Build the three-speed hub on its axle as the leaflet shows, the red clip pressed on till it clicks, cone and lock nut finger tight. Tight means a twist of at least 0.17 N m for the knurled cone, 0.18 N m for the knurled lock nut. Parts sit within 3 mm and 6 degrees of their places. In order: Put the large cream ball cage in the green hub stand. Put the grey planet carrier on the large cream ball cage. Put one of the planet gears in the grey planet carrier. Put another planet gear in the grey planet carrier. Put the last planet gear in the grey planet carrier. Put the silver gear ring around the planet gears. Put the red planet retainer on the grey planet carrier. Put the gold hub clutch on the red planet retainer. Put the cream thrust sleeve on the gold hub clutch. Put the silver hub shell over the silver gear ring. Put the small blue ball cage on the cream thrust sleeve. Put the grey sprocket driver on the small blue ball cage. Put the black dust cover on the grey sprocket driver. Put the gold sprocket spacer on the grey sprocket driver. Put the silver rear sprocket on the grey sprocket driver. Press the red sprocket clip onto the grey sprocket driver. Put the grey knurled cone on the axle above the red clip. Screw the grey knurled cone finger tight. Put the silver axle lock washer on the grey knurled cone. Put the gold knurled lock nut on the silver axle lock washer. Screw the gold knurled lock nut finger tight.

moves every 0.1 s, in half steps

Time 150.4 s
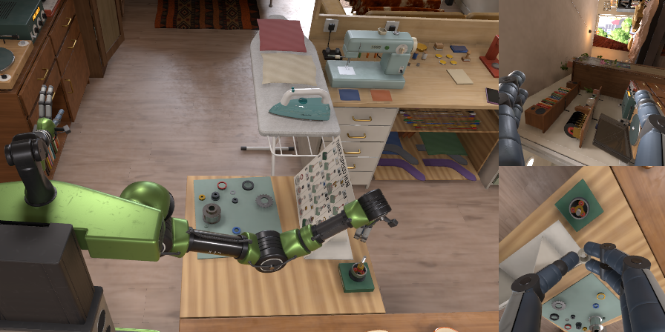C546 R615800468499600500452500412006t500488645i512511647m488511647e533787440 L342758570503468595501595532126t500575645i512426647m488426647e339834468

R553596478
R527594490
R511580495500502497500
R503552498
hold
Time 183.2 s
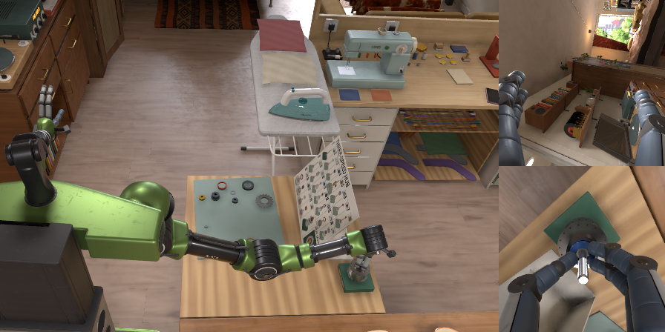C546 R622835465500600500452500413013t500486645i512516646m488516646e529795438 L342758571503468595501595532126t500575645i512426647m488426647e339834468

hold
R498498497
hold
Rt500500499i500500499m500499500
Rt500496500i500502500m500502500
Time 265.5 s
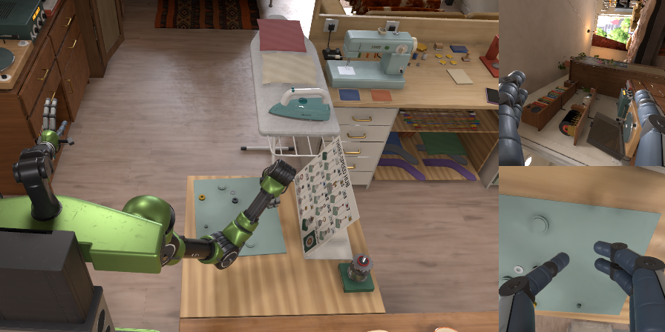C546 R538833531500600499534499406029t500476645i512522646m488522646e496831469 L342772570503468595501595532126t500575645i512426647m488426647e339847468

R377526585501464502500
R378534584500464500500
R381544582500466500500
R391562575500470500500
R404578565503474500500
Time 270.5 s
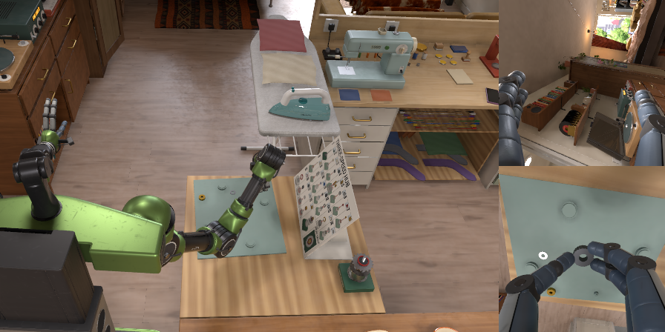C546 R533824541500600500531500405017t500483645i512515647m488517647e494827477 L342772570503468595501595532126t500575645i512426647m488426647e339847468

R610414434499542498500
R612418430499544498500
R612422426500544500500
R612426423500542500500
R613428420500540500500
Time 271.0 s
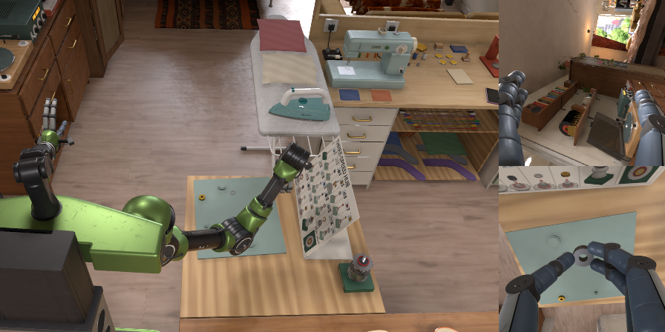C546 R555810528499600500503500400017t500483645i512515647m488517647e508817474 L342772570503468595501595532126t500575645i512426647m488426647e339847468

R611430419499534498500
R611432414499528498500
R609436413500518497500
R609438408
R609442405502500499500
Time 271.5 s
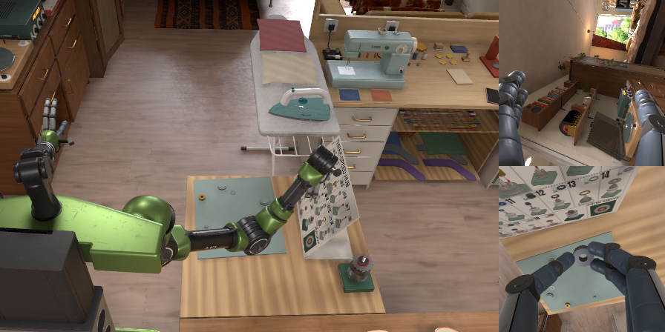C546 R576798512500600500488500401017t500483645i512515647m488517647e521806468 L342772570503468595501595532126t500575645i512426647m488426647e339847468

R608444404500492500500
R608448401500488500500
R606450398499484498500
R604456394500484497500
R601460391500482497500
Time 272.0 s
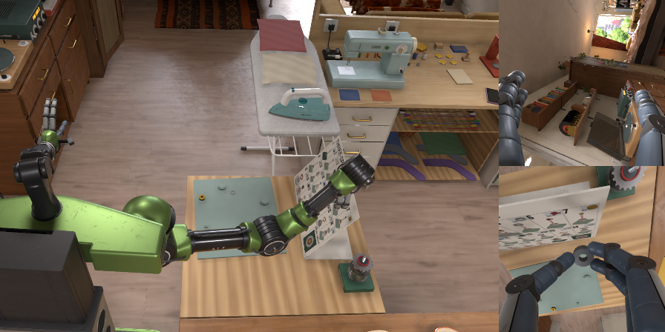C546 R597789494500600499497499400017t500483645i512515647m488517647e533790457 L342772570503468595501595532126t500575645i512426647m488426647e339847468

R602470388502480499500
R599480385502478499500
R594504384502476499500
R586528387500476497500
R569566405499480498500i500496499m500496499
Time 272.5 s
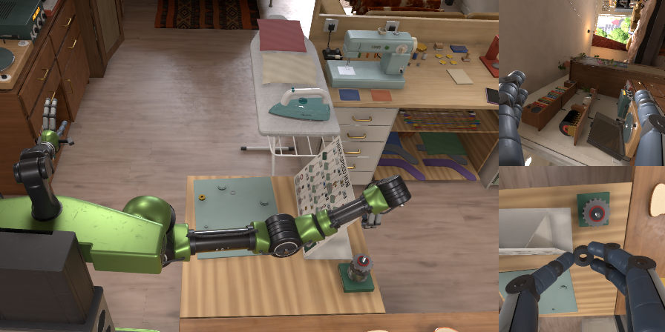C546 R616789473500600500512500401016t500483645i512515647m488517647e541771444 L342772570503468595501595532126t500575645i512426647m488426647e339847468

R550598426499484498500
R530618453
R514622472
R505606486
R500586493
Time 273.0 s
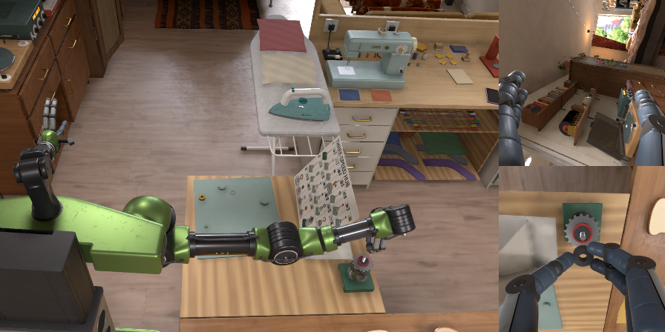C546 R622810465500600500517500401016t500483646i512515647m488517647e541773438 L342772571503468595501595532126t500575645i512426647m488426647e339847468

R496554495
hold
R496510498
hold
hold
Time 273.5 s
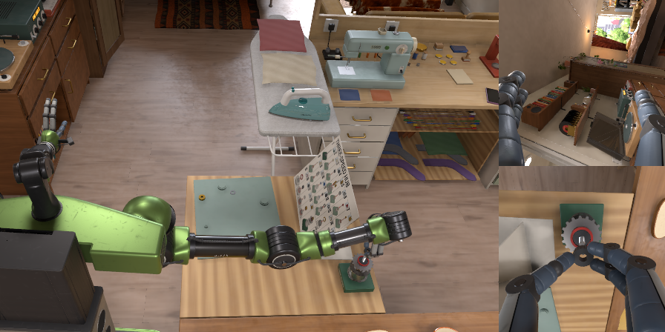C546 R622815465500600499517499401016t500483646i512515647m488517647e541778438 L342772570503468595501595532126t500575645i512426647m488426647e339847468

hold
R497502500
R499508498500500497500
R499516498
R499522498
R496524498
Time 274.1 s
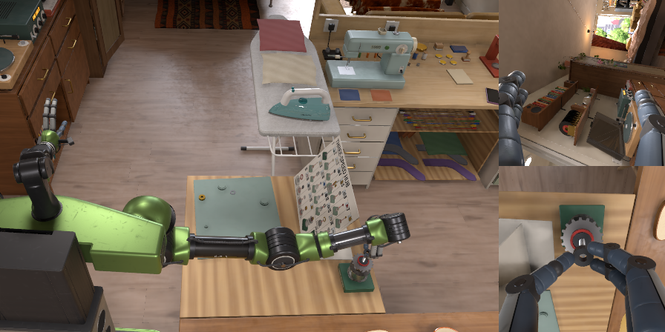C546 R622818465501600500517499401016t500483646i512515647m488517647e540780438 L342772570503468595501595532126t500575645i512426647m488426647e339847468

R496522498
R496520498
R496516498
R499512498
R499510498
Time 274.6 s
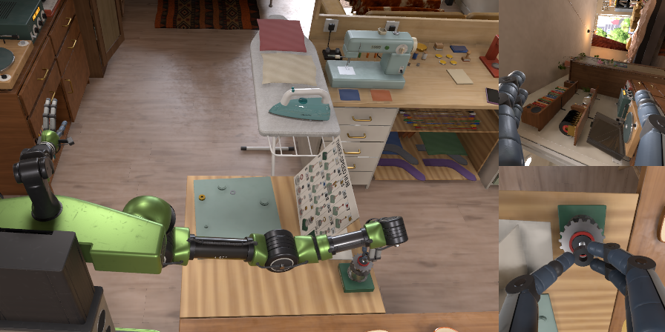C546 R622822465501600500517499401016t500483646i512515647m488517647e540782438 L342772570503468595501595532126t500575645i512426647m488426647e339847468

R499508498
R496508498
R496512498
R496516498
R499520498
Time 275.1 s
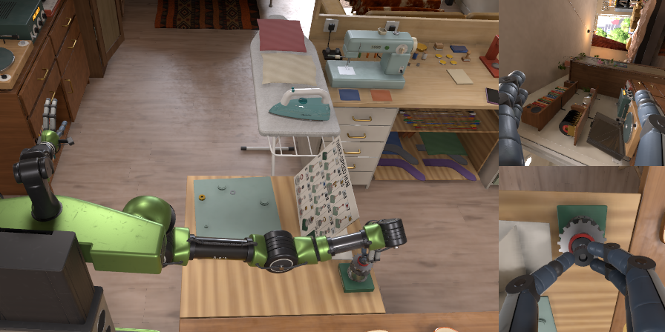C546 R622825465501600500517499401016t500483646i512515647m488517647e539783438 L342772570503468595501595532126t500575645i512426647m488426647e339847468

R497522500
R496520498
R496518498
hold
R499504498500506500500
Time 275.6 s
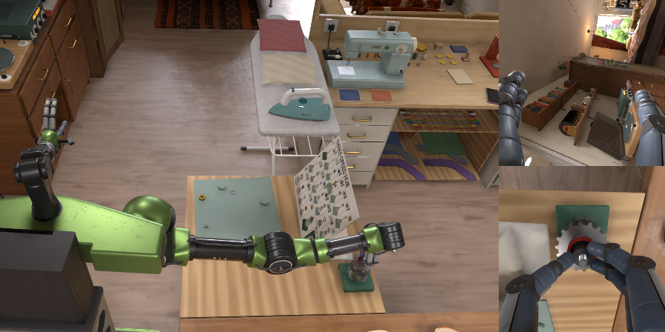C546 R622828465501600500517499401016t500483646i512515647m488517647e539785438 L342772570503468595501595532126t500575645i512426647m488426647e339847468

R499500498500536500500
R499498498500572500500
R499498498500602500500
R499498498502616499500
R499498498502622499500
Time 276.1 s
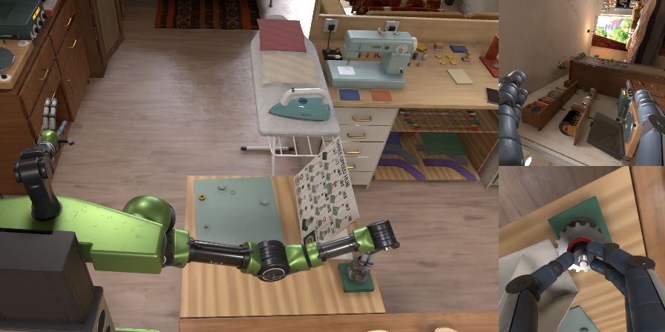C546 R622829465500600498467499406016t500483646i512515647m488516647e535797438 L342772570503468595501595532126t500575645i512426647m488426647e339847468

R499498498502624499500
R499498498502624499500
R499498498502618499500
R499498498500588497500
R499498498500554497500
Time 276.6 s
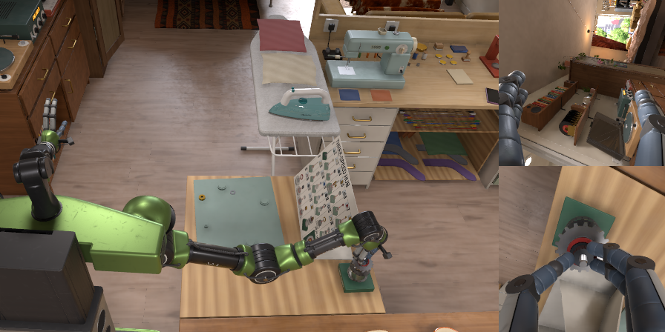C546 R622829465500600499412499452016t500483646i512515647m488516647e529807442 L342772571503468595501595532126t500575645i512426647m488426647e339847468

hold
hold
hold
hold
R499496498500496500500t500503499i500498499m500498499
R499496498503486500500t500501500i500499500m500499500
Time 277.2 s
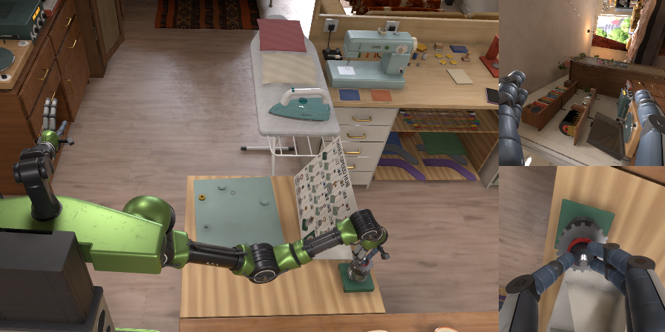C546 R622829465500600499409500458016t500483646i512515647m488517647e529808443 L342772570503468595501595532126t500575645i512426647m488426647e339847468

R497496500503454500500t500499500i500501500m500501500
R497498500503420500500t500498500i500502500m500502500
R497498500500390500500t500496500i500503500m500503500
R499498498502376499500t500496500i500504500m500505500
R497496500502368499500t500495500i500505500
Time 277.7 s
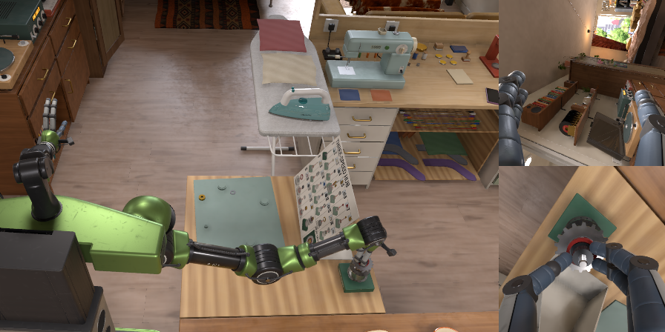C546 R622829465500600499439499420023t500479646i512518647m488520647e532804439 L342772570503468595501595532126t500575645i512426647m488426647e339847468

R497494500503370500500t500505500i500494500m500495500
R497494500503380500500t500506500i500494500m500495500
R497494500503396500500m500494500
R497496500503410500500t500501499i500493499m500494499
R496496498503452500500t500504498i500496498m500497499
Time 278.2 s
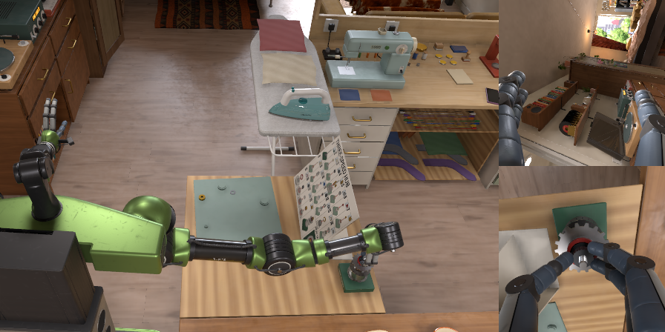C546 R622829465500600499511499401018t500481646i512515647m488517647e539785438 L342772570503468595501595532126t500575645i512426647m488426647e339847468

R496496498502504499500t500508497i500494497m500495498
R494496499502548499500t500512496i500493497m500493497
R497496500502580499500
R496496498502604499500m500492497
R496496498502622499500
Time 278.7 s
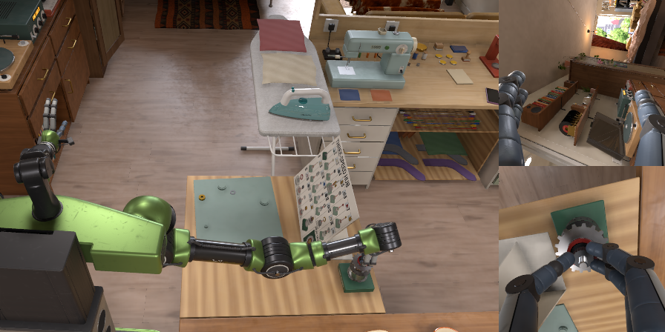C546 R622829465500600499488499401015t500483645i512514647m488517647e537793438 L342772571503468595501595532126t500575645i512426647m488426647e339847468

R496496498502632499500
R497496500502636499500
R497494500502636499500t500509497
R497494500502610499500t500505499i500497499m500496499
R498494501500568497500t500499500i500501500m500501500
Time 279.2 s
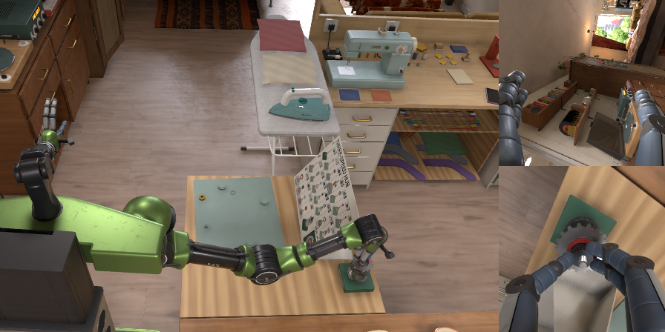C546 R622829465499600500417499444016t500483646i512514647m488517647e530807441 L342772570503468595501595532126t500575645i512426647m488426647e339847468

R498496501500506497500t500498500i500502500m500502500
R498496501499446498500t500497500i500503500m500503500
R497498500498404501500t500496500i500503500m500503500
R499498498500380500500t500496500i500506500m500503500
R499498498500372500500i500506500
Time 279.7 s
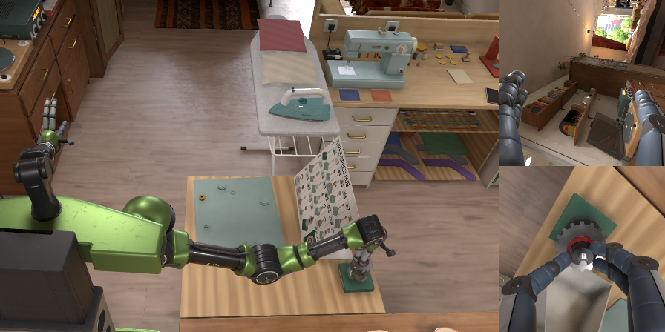C546 R622829465499600499434499425025t500478646i512519647m488521647e531804440 L342772570503468595501595532126t500575645i512426647m488426647e339847468

R497496500502368499500t500502500i500501500m500498500
R497496500503376498500t500506500i500494500m500494500
R497494500504390499500i500494500
R497494500503402500500t500506500i500494500m500494500
R496494498503434500500t500501500i500494500m500499500
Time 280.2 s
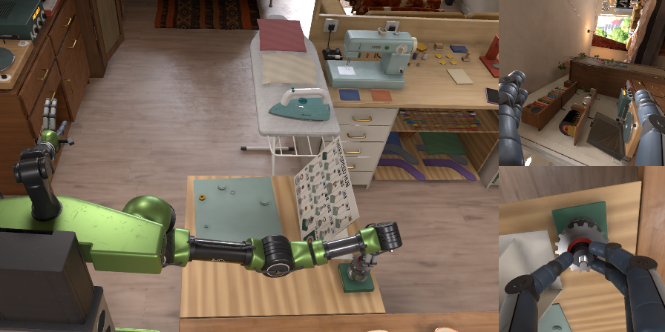C546 R622829465500600499506499400018t500482646i512516647m488517647e538787438 L342772570503468595501595532126t500575645i512426647m488426647e339847468

R496496498503482500500t500500499i500493499
R496496498502530499500t500503499i500498499m500497499
R497498500500568500500t500508498i500497498m500494498
R497498500500596500500t500511497i500496498m500492498
R499498498500616500500i500495498
